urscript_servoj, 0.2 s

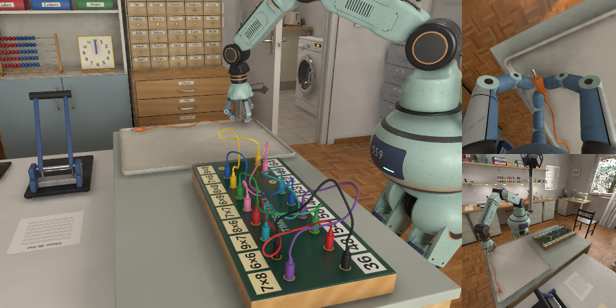R joints 50 57 75 0 48 -88, 355 -475 15, -10 -1 -100, 78 62 -8, 16, tips 0 -16 132, 14 8 133, -14 7 132. Torso joints 302. Base. Camera 758 869 436, -24 -90 -37, -97 26 0
servoj([0.8676, 0.9881, 1.3007, -0.0037, 0.8422, -1.5294])
rq_move(226)
set_thumb([0.000, -0.016, 0.132])
set_index([0.014, 0.008, 0.133])
set_middle([-0.014, 0.007, 0.132])
set_torso([0.302])
set_base([0.000, 0.000, 0.0000])

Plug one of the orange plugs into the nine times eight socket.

servoj([0.8796, 0.9452, 1.3347, 0.0267, 0.8349, -1.5615])
rq_move(253)
set_thumb([0.000, -0.014, 0.131])
set_index([0.010, 0.006, 0.130])
set_middle([-0.012, 0.007, 0.131])
